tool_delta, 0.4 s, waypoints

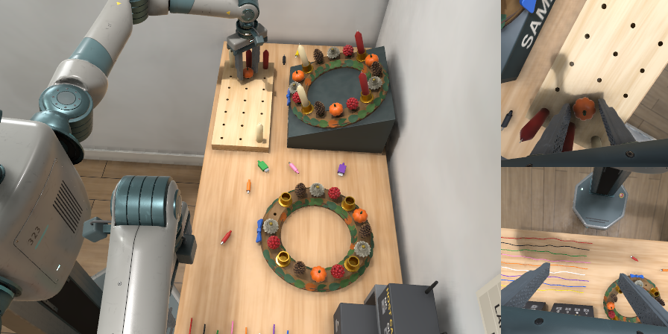R -129 714 261, 0 100 0, 14 0 99, 128. L -16 1039 1129, 0 100 0, -82 0 -57, 52. Base. Camera 1091, 0 82 57, 100 1 0

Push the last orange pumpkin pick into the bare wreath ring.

R500500500500500500500 L500500505500500500500 B500500500
